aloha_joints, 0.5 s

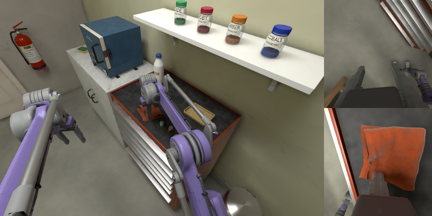R joints -19 55 93 1 85 -6, 641 66 920, -1 4 -100, 42 -91 -4, 0. L joints 25 3 102 3 83 -19, 396 357 1042, 5 1 -100, 10 -99 0, 55. Torso joints 321. Camera 38 -1 1603, 69 -1 -72, -2 -100 0
[0.430, 0.051, 1.775, 0.050, 1.441, -0.328, 0.69, -0.339, 0.962, 1.621, 0.014, 1.483, -0.096, 0.00, 0.321]

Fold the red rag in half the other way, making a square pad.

[0.429, 0.052, 1.775, 0.050, 1.442, -0.327, 0.69, -0.341, 0.990, 1.652, 0.017, 1.495, -0.095, 0.19, 0.321]
